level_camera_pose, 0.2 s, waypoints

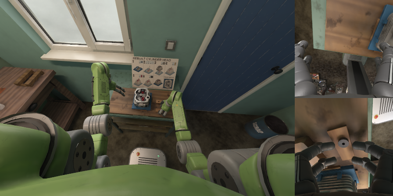R 123 778 361, -24 97 9, -34 0 -94, 32, tips 18 -24 131, 18 24 130, -18 24 131, -18 -24 131. L -264 635 432, -1 100 3, 100 1 7, 126, tips 19 83 142, 18 -82 142, -18 -82 142, -18 82 142. Base. Head 5 58. Camera 816, 0 85 53, 100 0 0
R531695340476597509466500406032t500500500i500500500m500500500r500500500 L434659358499600503600501507126t500500500i500500500m500500500r500500500 B500500500 E500500

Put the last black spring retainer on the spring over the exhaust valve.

R531696340476597509466500406032 Lt500499501m500499499
